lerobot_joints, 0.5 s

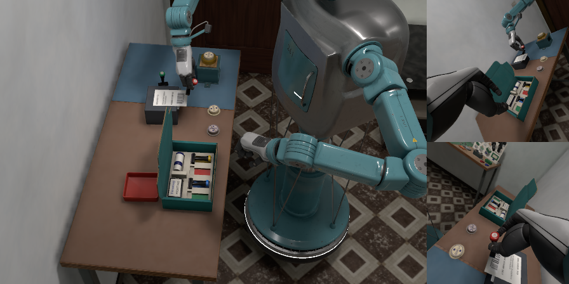R joints 70 57 -73 113 89 -60 -4, 414 -165 1004, -20 3 -98, 52 85 -8, 3, tips 15 33 124, 16 57 125, 6 45 64. L joints 42 78 -33 120 108 -52 -30, 418 255 1103, 14 -22 -97, -49 83 -26, 11, tips 15 -28 124, 15 -66 126, 6 -44 74. Torso joints 369. Base. Camera 834 1005 2213, -25 -58 -77, -92 39 0
{"right_j1.pos": 70.1, "right_j2.pos": 56.6, "right_j3.pos": -72.9, "right_j4.pos": 112.9, "right_j5.pos": 89.1, "right_j6.pos": -59.9, "right_j7.pos": -3.9, "right_grip.pos": 3, "right_thumb_x.pos": 15.4, "right_thumb_y.pos": 33.2, "right_thumb_z.pos": 124.4, "right_index_x.pos": 15.9, "right_index_y.pos": 57.4, "right_index_z.pos": 125.4, "right_middle_x.pos": 6.4, "right_middle_y.pos": 45.0, "right_middle_z.pos": 64.3, "left_j1.pos": 42.3, "left_j2.pos": 78.4, "left_j3.pos": -33.0, "left_j4.pos": 120.1, "left_j5.pos": 107.5, "left_j6.pos": -51.6, "left_j7.pos": -29.7, "left_grip.pos": 12, "left_thumb_x.pos": 15.0, "left_thumb_y.pos": -28.4, "left_thumb_z.pos": 124.5, "left_index_x.pos": 15.1, "left_index_y.pos": -65.7, "left_index_z.pos": 125.9, "left_middle_x.pos": 6.1, "left_middle_y.pos": -43.5, "left_middle_z.pos": 74.0, "t1.pos": 369.5, "forward.pos": 0.0, "left.pos": 0.0, "turn_left.pos": 0.0}

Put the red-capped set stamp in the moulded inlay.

{"right_j1.pos": 69.4, "right_j2.pos": 36.3, "right_j3.pos": -80.4, "right_j4.pos": 118.9, "right_j5.pos": 43.4, "right_j6.pos": -64.3, "right_j7.pos": 21.3, "right_grip.pos": 0, "right_thumb_x.pos": 16.4, "right_thumb_y.pos": 43.3, "right_thumb_z.pos": 121.3, "right_index_x.pos": 16.9, "right_index_y.pos": 48.5, "right_index_z.pos": 122.5, "right_middle_x.pos": 6.4, "right_middle_y.pos": 45.0, "right_middle_z.pos": 63.3, "left_j1.pos": 42.2, "left_j2.pos": 78.4, "left_j3.pos": -33.0, "left_j4.pos": 120.1, "left_j5.pos": 107.6, "left_j6.pos": -51.5, "left_j7.pos": -29.7, "left_grip.pos": 11, "left_thumb_x.pos": 14.8, "left_thumb_y.pos": -28.6, "left_thumb_z.pos": 124.4, "left_index_x.pos": 14.9, "left_index_y.pos": -65.5, "left_index_z.pos": 125.9, "left_middle_x.pos": 6.0, "left_middle_y.pos": -43.7, "left_middle_z.pos": 74.1, "t1.pos": 369.4, "forward.pos": 0.0, "left.pos": 0.2, "turn_left.pos": 0.0}
